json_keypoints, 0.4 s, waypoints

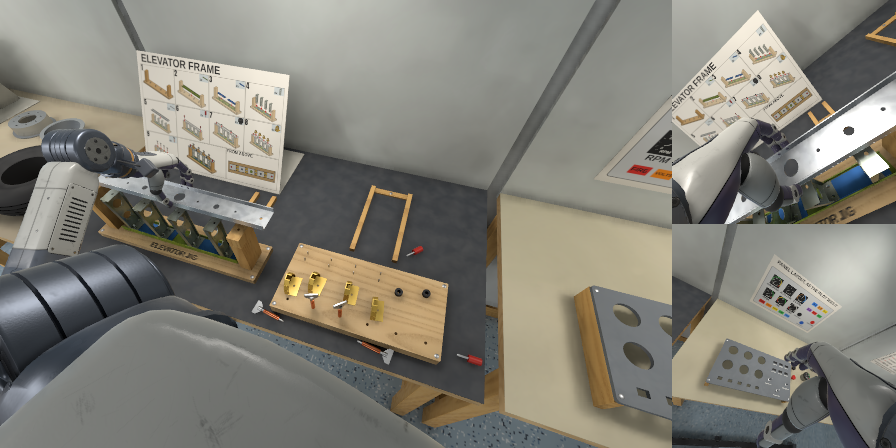R 391 -470 557, 0 0 -100, 100 0 0, 96, tips 15 -12 123, 21 106 124, 4 106 125, -13 107 122, -28 104 102. L 308 625 197, 0 0 -100, -96 -28 0, 50, tips 15 -14 124, 24 -79 125, 6 -79 125, -10 -42 56, -22 -42 51. Base. Camera 112 42 699, 51 34 -79, 56 -83 0
{"right": {"points": [391.4, -469.6, 676.5, 333.4, -469.5, 556.5, 449.4, -469.6, 556.6], "thumb": [15.0, -12.0, 123.1], "index": [21.1, 105.6, 124.2], "middle": [4.0, 106.3, 125.3], "ring": [-12.5, 106.7, 121.6], "little": [-28.1, 104.4, 102.2]}, "left": {"points": [308.2, 625.0, 316.5, 274.1, 615.1, 196.7, 341.3, 634.8, 196.4], "thumb": [15.0, -13.8, 124.4], "index": [23.7, -78.7, 125.2], "middle": [6.1, -78.9, 125.2], "ring": [-10.0, -42.0, 56.3], "little": [-22.0, -41.6, 50.8]}, "base": [0.0, 0.0, 0.000]}

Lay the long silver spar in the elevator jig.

{"right": {"points": [391.6, -469.5, 676.5, 333.6, -469.5, 556.5, 449.6, -469.6, 556.4]}, "left": {"points": [271.2, 665.6, 300.1, 244.2, 657.6, 180.2, 297.1, 672.9, 180.0], "thumb": [17.0, -43.7, 117.3], "index": [22.5, -63.4, 122.5], "middle": [5.6, -63.5, 121.3], "ring": [-10.5, -41.5, 56.9], "little": [-21.7, -41.6, 50.7]}, "base": [0.0, 0.1, 0.000]}
